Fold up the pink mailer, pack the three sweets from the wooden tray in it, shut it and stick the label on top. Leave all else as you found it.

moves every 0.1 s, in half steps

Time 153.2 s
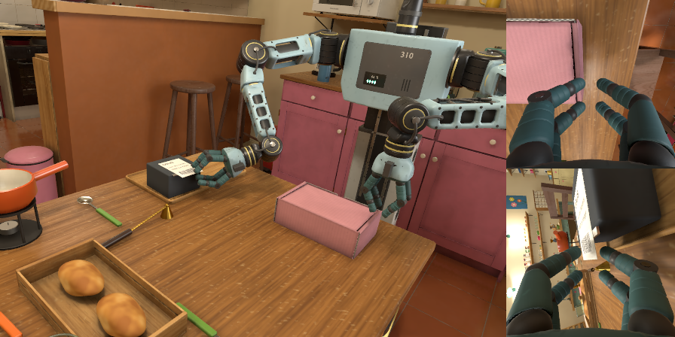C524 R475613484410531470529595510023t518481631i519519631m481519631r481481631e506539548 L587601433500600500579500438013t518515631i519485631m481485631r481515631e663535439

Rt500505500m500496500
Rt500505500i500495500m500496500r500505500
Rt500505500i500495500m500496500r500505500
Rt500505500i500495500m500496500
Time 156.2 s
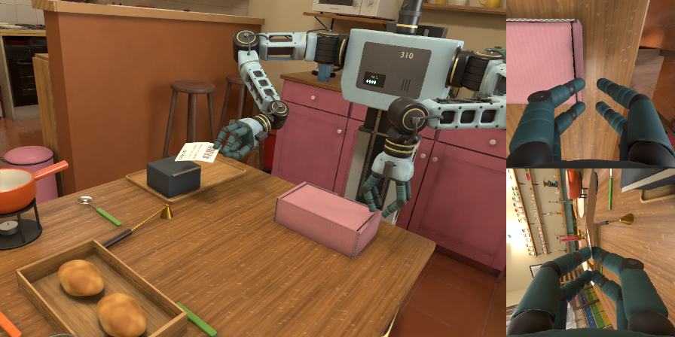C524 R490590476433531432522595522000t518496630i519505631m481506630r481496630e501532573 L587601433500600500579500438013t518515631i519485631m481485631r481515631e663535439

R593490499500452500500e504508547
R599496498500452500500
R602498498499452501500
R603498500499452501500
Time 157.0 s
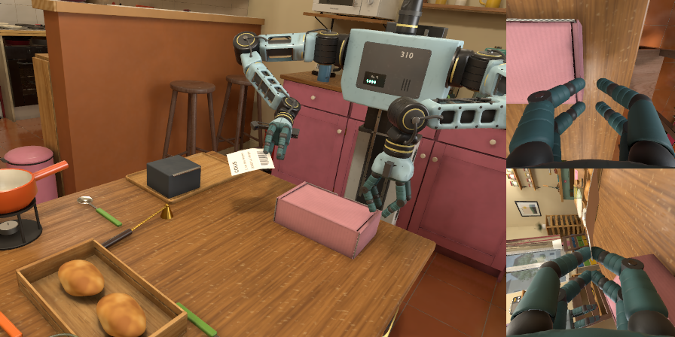C524 R526589475481530407506595530000t518496630i519505631m481506630r481496630e502535583 L587601433500600500579500438013t518515631i519485631m481485631r481515631e663535439

R613508486500452500500
R615510486501452499500
R615510486501452499500
R615512486501452499500e498508452
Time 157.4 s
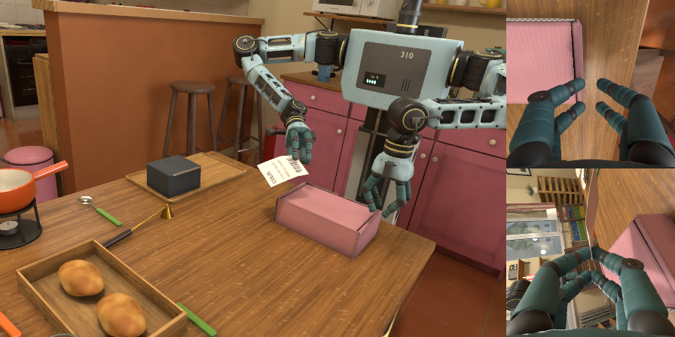C524 R545591472506531405498595531000t518496630i519505631m481506630r481496630e501537579 L587601433500600500579500438013t518515631i519485631m481485631r481515631e663535439

R617512485500452500500e500510441
R615512483500452500500
R610512484500454500500
R579508491501466499500
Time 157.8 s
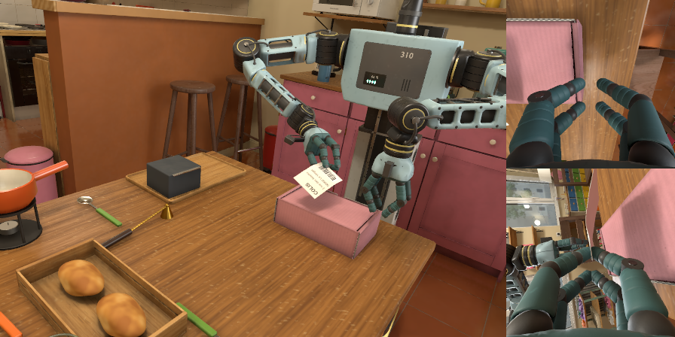C524 R565593470531531410490595529000t518496630i519505631m481506630r481496630e502539569 L587601433500600500579500438013t518515631i519485631m481485631r481515631e663535439

R544504497
hold
R506500503500498500500
hold
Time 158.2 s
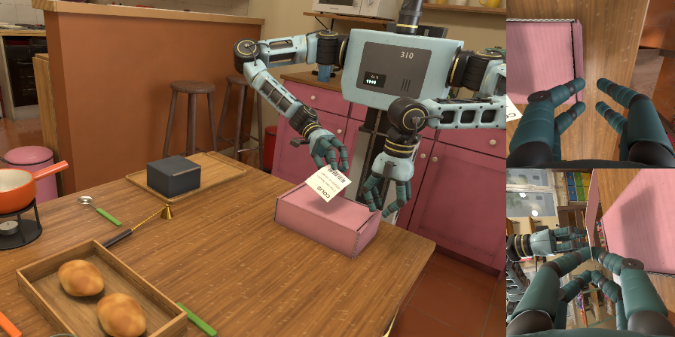C524 R568593469536531412488595529000t518496630i519505631m481506630r481496630e502539566 L587601433500600500579500438013t518515631i519485631m481485631r481515631e663535439

hold
R503522503503500503500 L470502516500510500500
R504544504507500504500 L438506530500520500500
R509558508516500506500 L413510542500528500500
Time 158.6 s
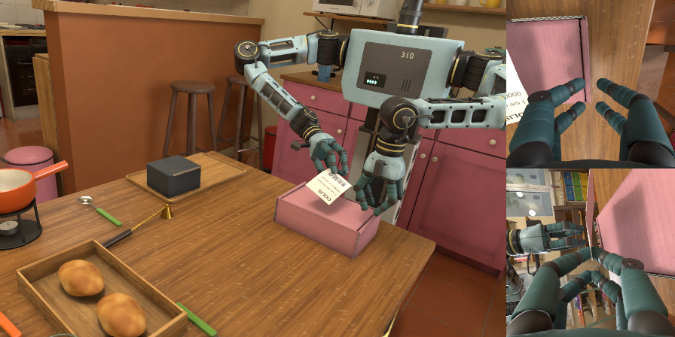C524 R569597470535533413487594531000t518496630i519505631m481506630r481496630e502540565 L581601435500600500574500433013t518515631i519485631m481485631r481515631e659535439

R510560512524500509500 L403510547499530501500
R513550512532500513500 L402510548499532501500
R510542512533500514500 L405514548499530501500
R508528510525500512500 L413530551499522501500
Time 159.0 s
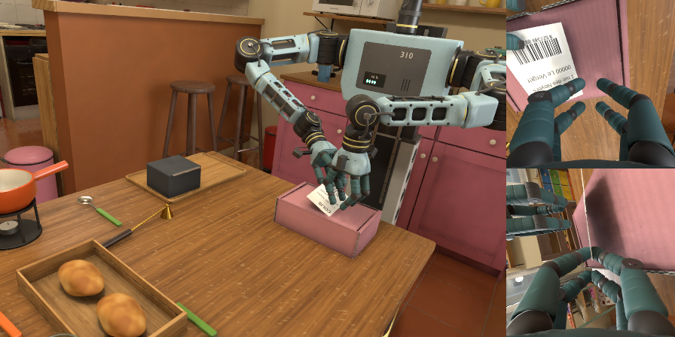C524 R570606472533549419481587546000t518496630i519505631m481506630r481496630e503537557 L565604443501600500561500421013t518515631i519485631m481485631r481515631e643537443

L426546552e419524545
Rt501527482i499460464 L451552539e444522535
Rt501521487i499467475m500470478r500531477 L477548522
R501498499t500507497i500488494m500489495r500512494 L493532507
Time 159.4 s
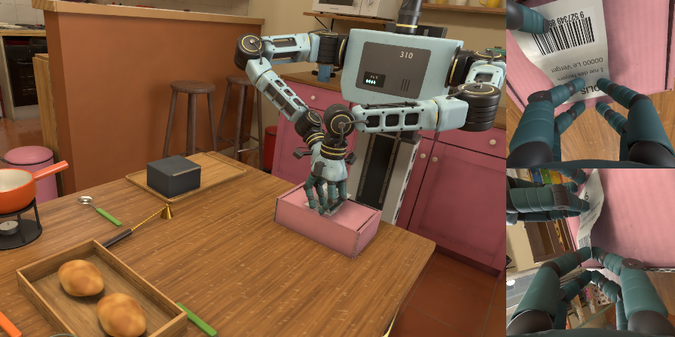C524 R570608472532553421480585549000t519495630i519505631m481506630r481496630e504534554 L556611449500600500559499419013t518515631i519486631m481485631r481515631e632541450

Rt500499500i500501500m500501500r500499500
R501500496t500497500i500503500m500503500r500497500e499506504
R498500496t500495500i500505500m500505500r500495500e498508509
R497500497t500491500i500509500m500506500r500492500 Lm500499501
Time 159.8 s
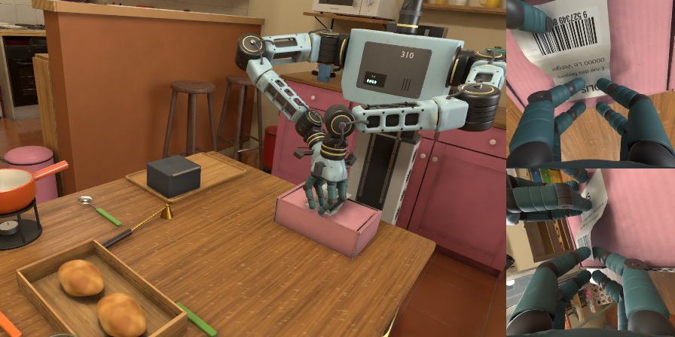C524 R570607472532553421480585549001t519492630i519509631m481510631r481492631e504535554 L556612449499600499559499419013t518515631i519486631m481486631r481515631e632541450

R499500499i500510500r500492500 L503512500i500499501r500500501
R505500507i500509500m500504500 Lt500500501
R512500516i500507500 Lm500498501
R521498527 Li500498501
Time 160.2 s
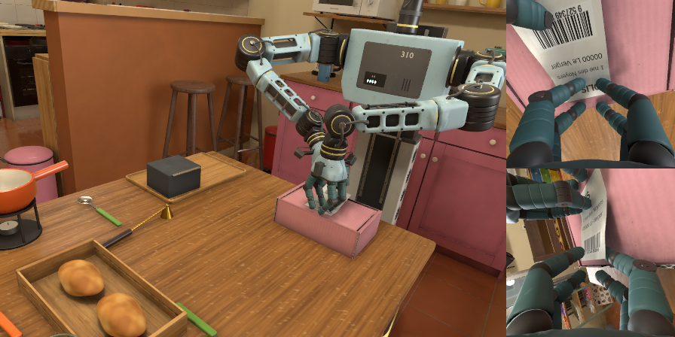C524 R571607473531553421480585549018t519485631i519519631m481514631r481486631e504536555 L556612449499600499559500419012t519514631i519486631m481486631r481515631e632541450

R528498534i500502500e498518517
R535494545i500499499e498522523
R536492546i500497499e497520524
R527492538i500496499e499512516 Lt500503500m500498501
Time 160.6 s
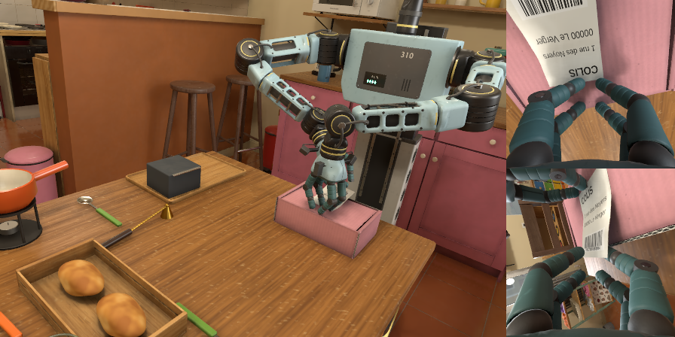C524 R576607480532553421480585549019t519485631i519519631m481515631r481485631e503539558 L556612449499600499559500419013t519514631i519485631m481485631r481515631e632541450

Ri500496499 Lt500503500
Ri500496499
Ri500496500 Lt500499500i500499500m500497501
Lt500499500r500501502
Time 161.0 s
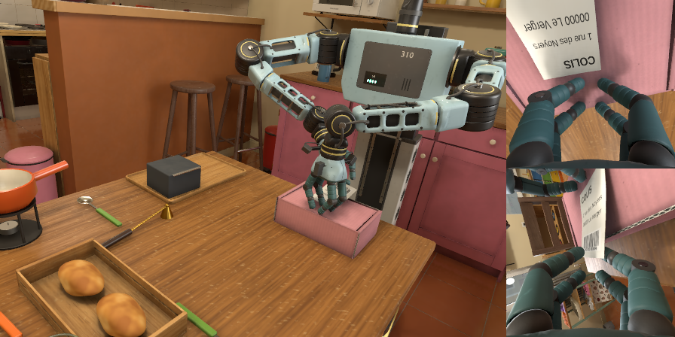C524 R577606481532553421480585549014t519485631i519515630m481515631r481485631e503539559 L556612449499600499559500419015t519516631i519485631m481485631r481514631e632541450

hold
hold
hold
R500502497 Lr500502502
Lm500498502r500503502
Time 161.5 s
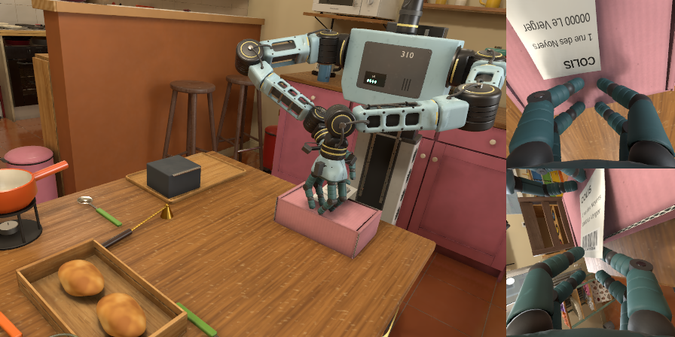C524 R577606481532553421480585549013t519485631i519514631m481515631r481485631e503539559 L556612449499600499559499419015t519515631i519484631m481485631r481514631e632541450

Li500501500
Ri500501500
hold
Ri500501500 Lm500497501r500503501
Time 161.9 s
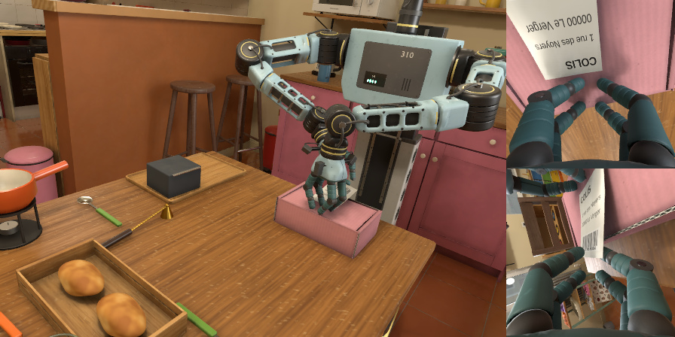C524 R577607481532553421480585549014t519485631i519514631m481515631r481485631e503539558 L556611449499600499559500419014t519515631i519485631m481485631r481514631e632541450

Ri500501501
hold
Rt500504500i500496500m500496500r500504500 L503500500r500503501
Ri500494499 L503478500
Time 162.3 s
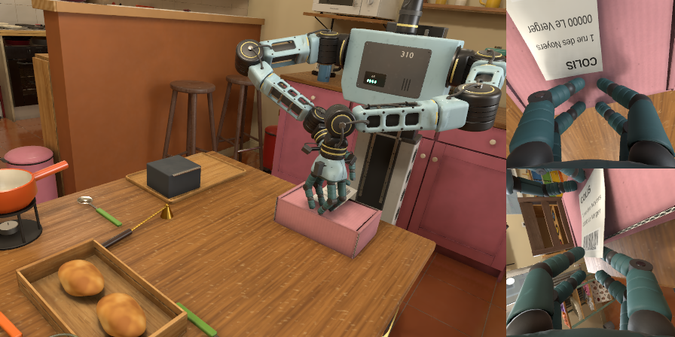C524 R577607481532553421480585549011t519486631i519514631m481513631r481487631e503539558 L556611449499600499559500419014t519515631i519485631m481485631r481515631e632541450

Ri500494499r500504500 L500460497500504500500t500503500i500497500m500493501r500507501
Rt500504500i500495500m500496500r500504500 L495452493497512506500m500496500r500504500
Rt500504500i500496500m500496500r500504500 L491454489495518512500m500499499r500502499
R503498503t500504500i500496500r500504500 L489460485492522515500r500499499
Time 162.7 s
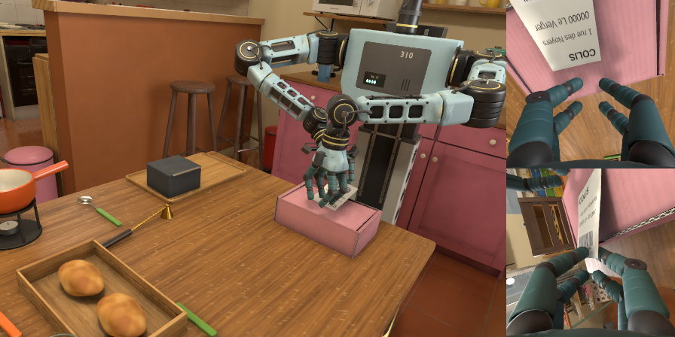C524 R577607481532553421480585549001t519491631i519508631m481509631r481491631e503539558 L555604447496600498553500415019t519518631i519482631m481481632r481519631e633538448

Rt500504500i500496500m500496500r500504500 L489468485492520512500
Rt500504500i500501500m500496500r500504500 L492480490495514509500
R500492497493498496500t500504498i500492497m500493497r500507497
R495478493481496491500t500515491i500475485m500477486r500523486
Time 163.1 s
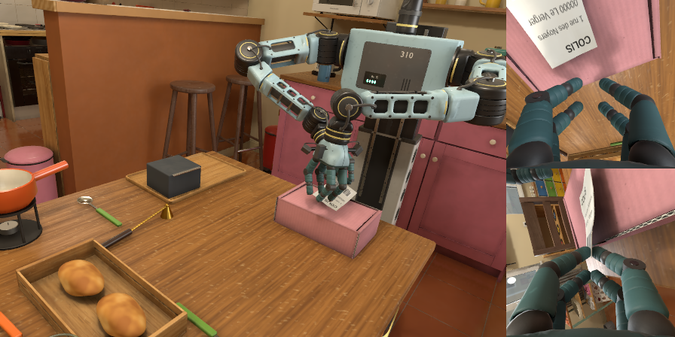C524 R577606480533551420480586547000t519494631i519507631m481506631r481494631e503540559 L553601445491599495546500411020t519518631i519482631m481482631r481519631e635537447

R483472480471490487500t500523483i500462470m500465472r500536471
R468474460470482486500t500526481i500461466m500463468r500538467
R461492456481480491500t500526482i500462467
R466510463501486501500t500525483r500537468
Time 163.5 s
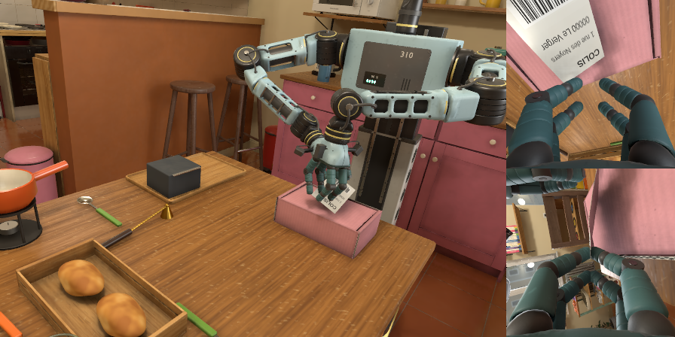C524 R572602474543537418483593533000t519495629i519505630m481505629r481495630e503544568 L553601446490599495546500411020t519518631i519482631m481482631r481519631e635537447

R481524477517494511500 L502510504
R495528487528498517500 L500528508
R500526497526500516500 L501534511
R499518501 L499526510
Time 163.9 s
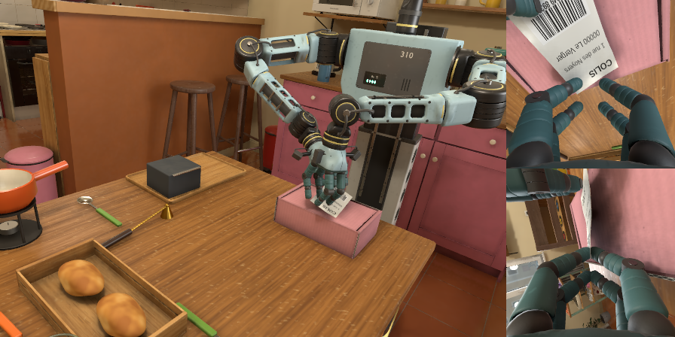C524 R571607472541550424476586544000t519495629i519505630m481505629r481495630e503537559 L553605447491599495546500411020t519518631i519482631m481482631r481519631e634538448

hold
hold
hold
hold
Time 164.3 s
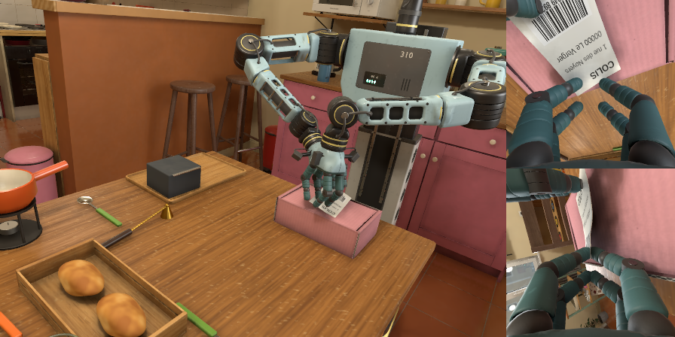C524 R571608472541552425475585546000t519495629i519505630m481505629r481495630e503534556 L553606447490599495546500411020t519518631i519482631m481482631r481519631e634539448

hold
hold
hold
R503498503
hold
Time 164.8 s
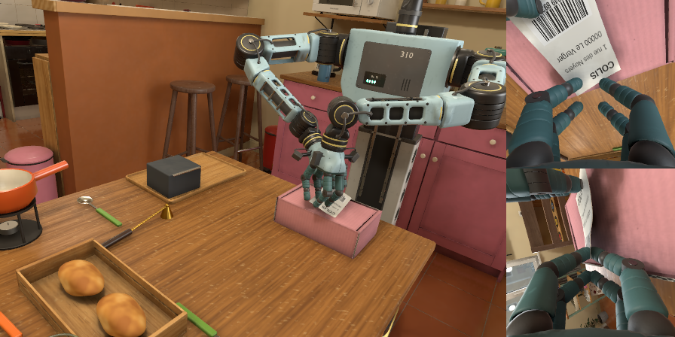C524 R571608472541552425475585546000t519495629i519505630m481505629r481495630e503534556 L553606447490599495546500411020t519518631i519482631m481482631r481519631e634539448

L503498500
hold
hold
R504500501501504501500 L506514503
R504500501501508501500 L509530502
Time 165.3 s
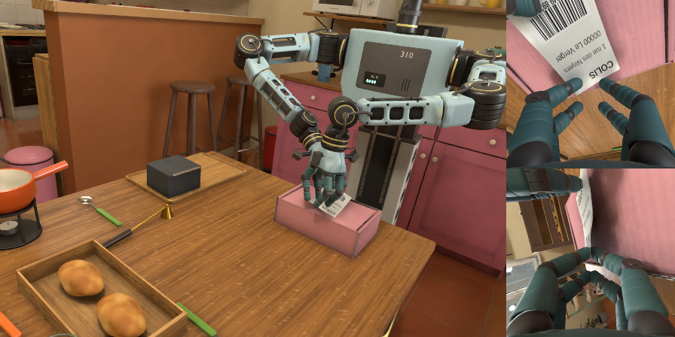C524 R571607472540553425475585546000t519495629i519505630m481505629r481495630e503534556 L553607447490599495546500411020t519518631i519482631m481482631r481519631e634539448

L509536502
L506532503
L503520503
hold
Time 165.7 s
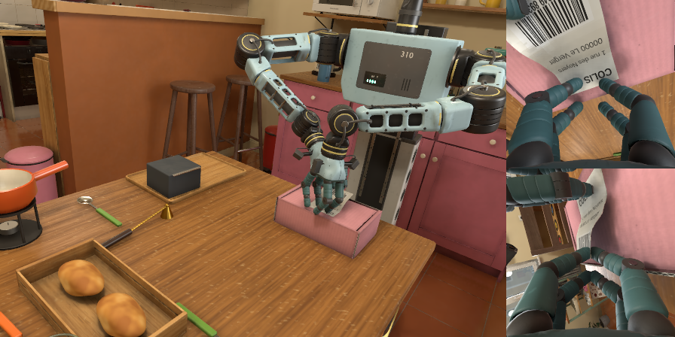C524 R571608472538553424476585548000t519495629i519505630m481505629r481495630e503534555 L554611447491599495546500411019t519518631i519482631m481482631r481519631e634541448

hold
Rt500519489i500469477m500471479r500530478 L503512500
Rt500507497i500488494m500489494r500511494
R500498497t500499500i500501500m500501500r500499500 Lt500500501
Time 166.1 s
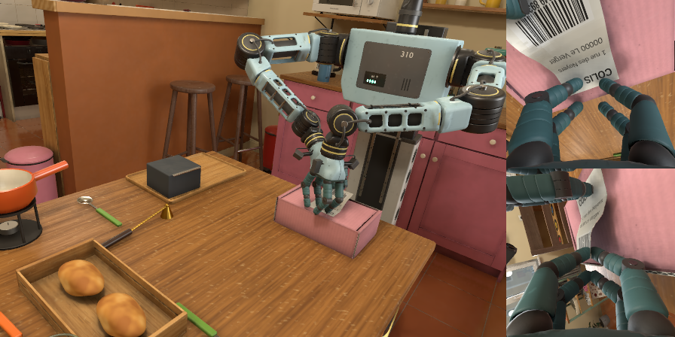C524 R571608473538553424476585548000t519495629i519505630m481505630r481495630e503534555 L554611447491599495546500411019t518518630i519482631m481482631r481519631e634542449

Rt500497500i500503500m500503500r500497500
Rt500495500i500505500m500505500r500495500
Rt500492500i500509500m500506500r500493500 Li500499500
Rt500494502i500510501m500506501
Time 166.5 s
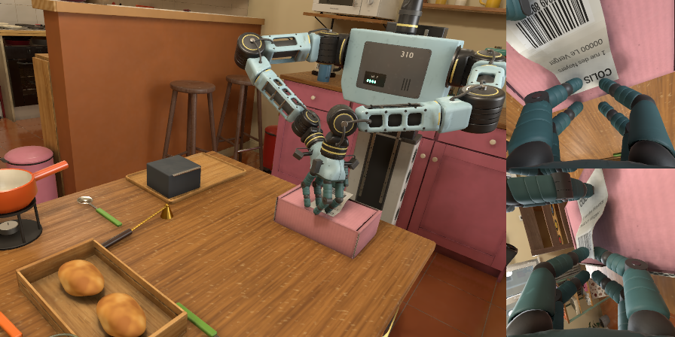C524 R571607472538553424476585547004t519490629i519509630m481510630r481490630e503534555 L554611447491599495546500411019t518518631i519482631m481482631r481519631e634542449

R505500507i500509501m500505501r500495501
R512500516t500498501i500507501 Lt500501502i500499501
R520498526i500505500
R526498534i500503500 Li500500501
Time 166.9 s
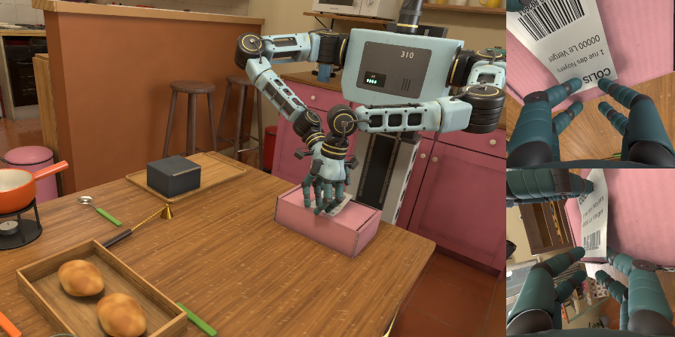C524 R572608473538553424476585547017t519486631i519518632m481514631r481486631e503534555 L554611447491600495546500411019t519517631i519481631m481482631r481519631e634542449

R533494544e498518520
R538492548i500498499 Lt500505502e501498499
R531492537i500497499 Lt500505501
Ri500495499 Lt500506501
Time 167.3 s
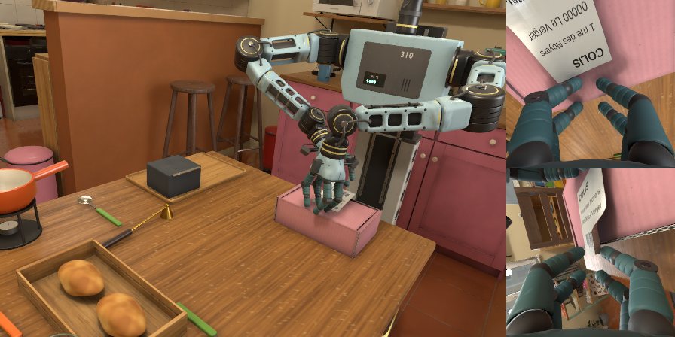C524 R577607481538553424476585547018t519485631i519519631m481514631r481486631e503537558 L554611448491600495546500411016t519514631i519482631m481482631r481519631e633541449

R507498507m500501500 Lt500507502
Ri500496499 Lt500507502
Ri500497500 Lt500508502
hold
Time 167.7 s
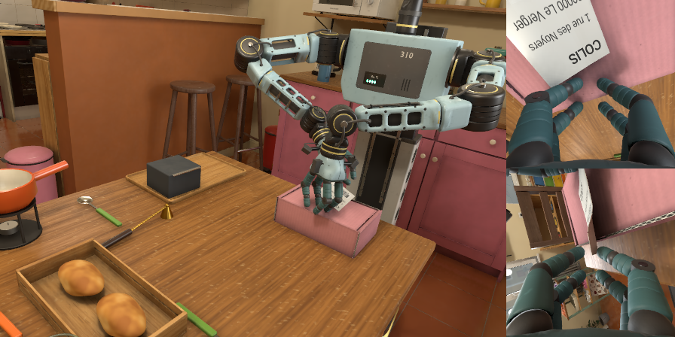C524 R578606482538553424476585547014t519485631i519515631m481515631r481486631e503537558 L554611448491600496546500411016t519515630i519483631m481482631r481519631e633541449

Ri500498500 Lt499509502
hold
R501502496 Li500498501
Lt499509503
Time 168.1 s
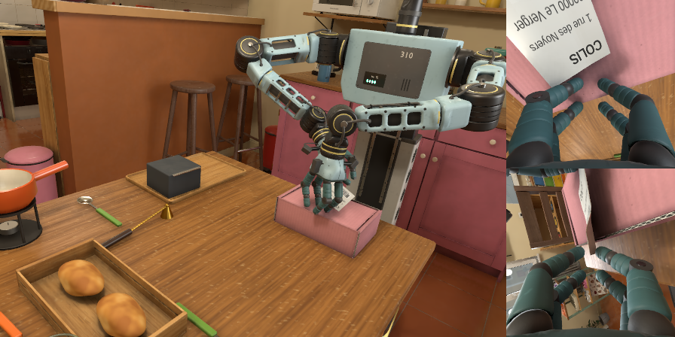C524 R578606482538553424476585547013t519485631i519514631m481515631r481486631e503537558 L553611448491600496547500411017t519516630i519483631m481482631r481519631e633541449

Ri500500501
Lt500510503i500497501
Ri500501500
Ri500501500
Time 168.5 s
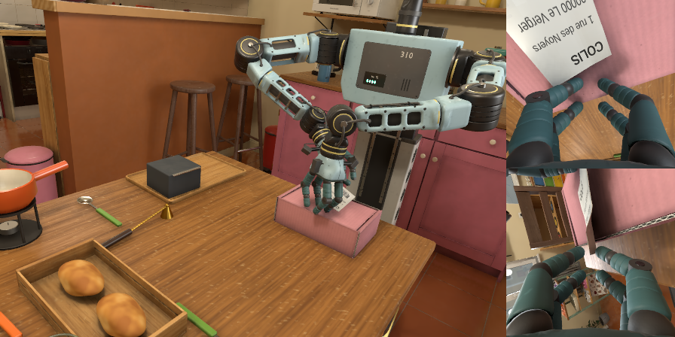C524 R578607481538553424476585547013t519485631i519514631m481515631r481486631e503537558 L553611448491600496547500412017t519516631i519483631m481482631r481519631e633541449

Lt500511503
R498500496i500501500
R494502489 Li500496501
R491502486i500501500 Lt499512503
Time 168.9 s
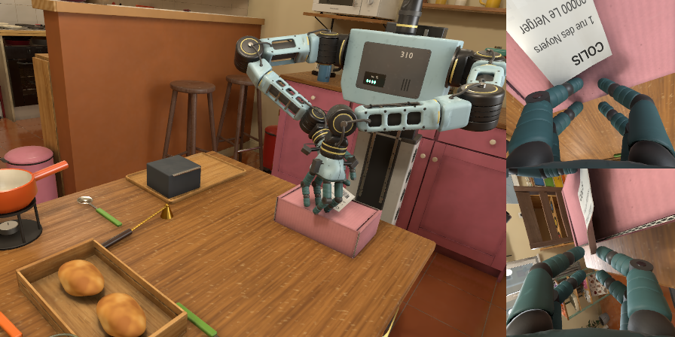C524 R578607481538553424476585547014t519485631i519515631m481515631r481486631e503537558 L553611448491600495547500411017t519516631i519483631m481482631r481519631e633541449

hold
hold
Lt500513503i500496501
Li500496501
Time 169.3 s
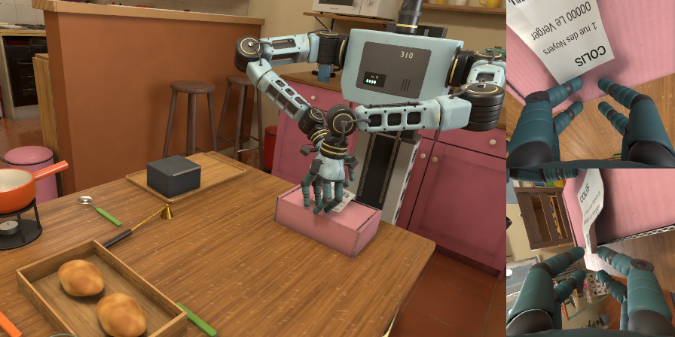C524 R577607480538553424476585547014t519485631i519515631m481515631r481486631e503537558 L553611448491600495547500412018t518517631i519483631m481482631r481519631e633541449

hold
Li500496501
Lt500513503
L504506496
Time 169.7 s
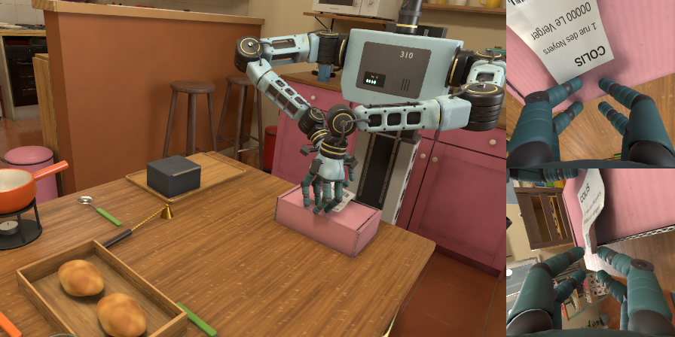C524 R577607480538553424476585547014t519485631i519515631m481515631r481486631e503537558 L553611448491600495547500411019t519517631i519482631m481482631r481519631e633541449

L504482496
R501500496 L506456497500500500500
R497498489 L517446508505500491500i500501500
R492498482i500499500 L531450523511500483500t500493499i500503499
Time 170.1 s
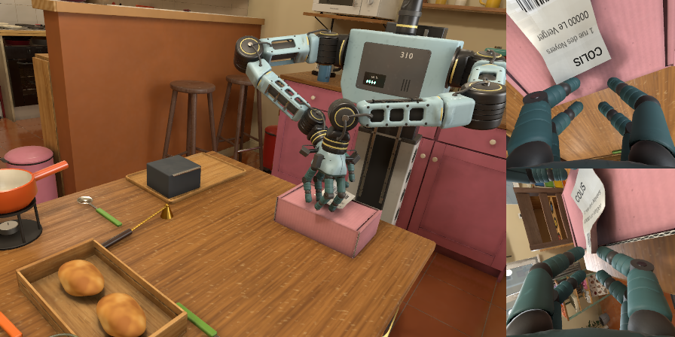C524 R576607479538553424476585548014t519485631i519516631m481515631r481486631e503537557 L554606448492600496547500412034t519530634i519479632m481482631r481519631e634538448

R488498478 L529468521509500484500t500489498
R486500474
R484500470 Lt500494498
R486500471
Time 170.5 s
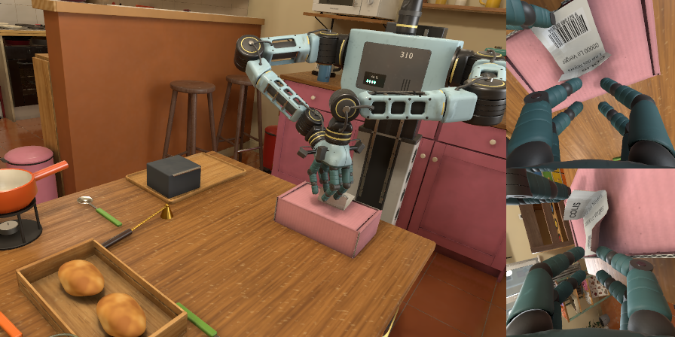C524 R574607475538553424476585547014t519485631i519515631m481515631r481486631e503536556 L558603450499600500547500412022t519520632i519482631m481482631r481519631e634537447

R491500481
R497498492
hold
hold
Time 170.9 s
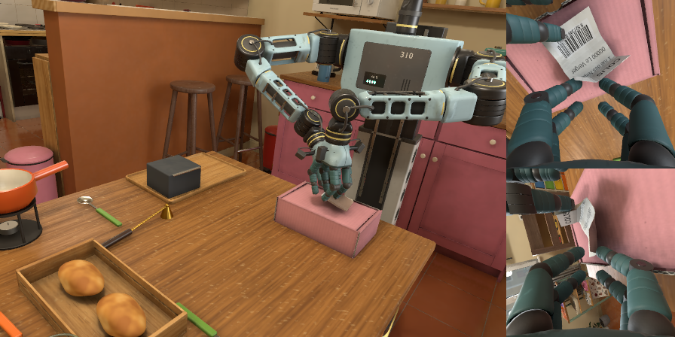C524 R572607472538553424476585548014t519485631i519515631m481515631r481486631e504535555 L558603450499600500547500412020t519518631i519482631m481482631r481519631e634537447

hold
hold
hold
Ri500501499
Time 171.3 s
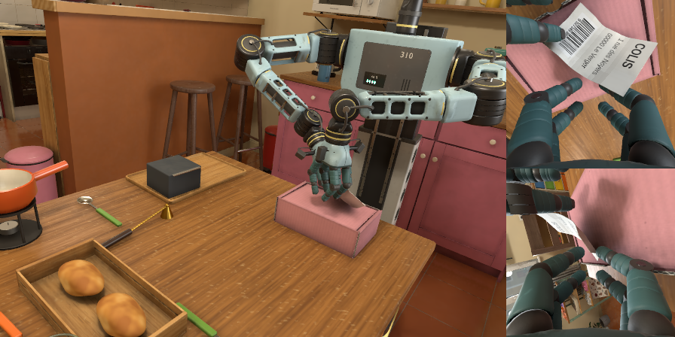C524 R572607472538553424476585548014t519485631i519515631m481515631r481486631e504535555 L558603450499600500547500412020t519518631i519482631m481482631r481519631e634537447

R503500503
Ri500501500
hold
hold
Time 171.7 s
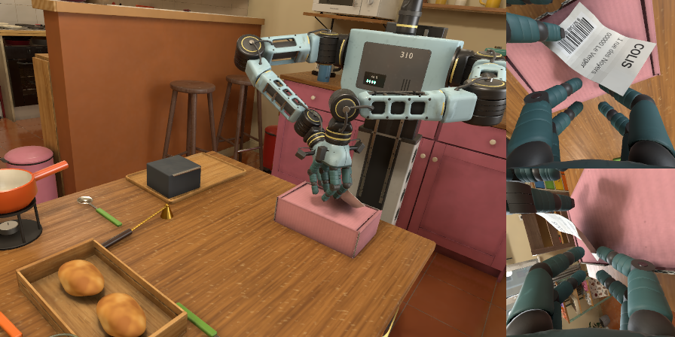C524 R573607472538553424476585548014t519485631i519516631m481515631r481486631e504535555 L558603450499600500547500412020t519518631i519482631m481482631r481519631e634537447

hold
hold
Rt500504500m500496500r500505500
hold
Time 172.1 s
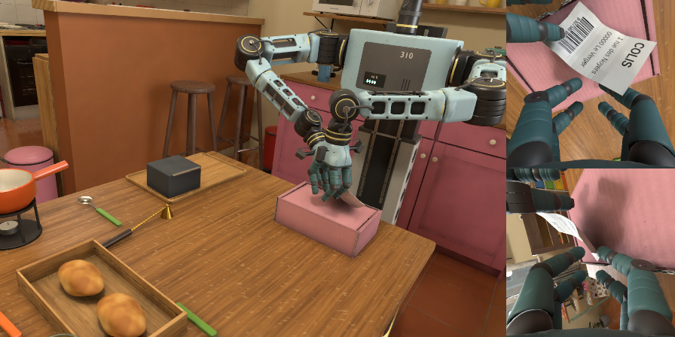C524 R573607472538553424476585548014t519486631i519516631m481515631r481486631e504535555 L558603450499600500547500412020t519518631i519482631m481482631r481519631e634537447

Rt500504500r500505500
Rt500504500m500496500r500505500
Rt500504500m500496500r500505500
Rt500504500m500496500r500505500
